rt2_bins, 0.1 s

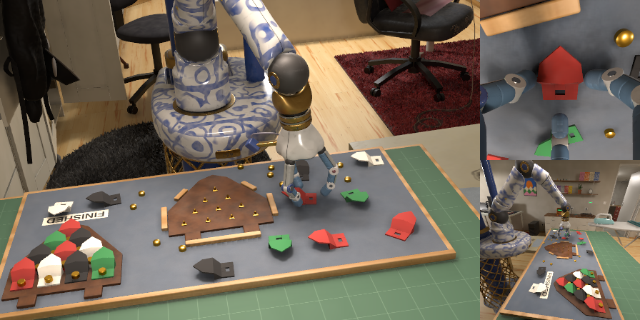R 498 170 36, 2 10 -99, -73 69 6, 52, tips 0 -34 147, 30 17 146, -29 17 147. Base. Camera 1541 -43 707, -87 7 -49, 12 99 -8

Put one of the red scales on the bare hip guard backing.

0 128 128 128 128 128 128 172 128 130 127 125 126 128 131 126 127 128 128 128
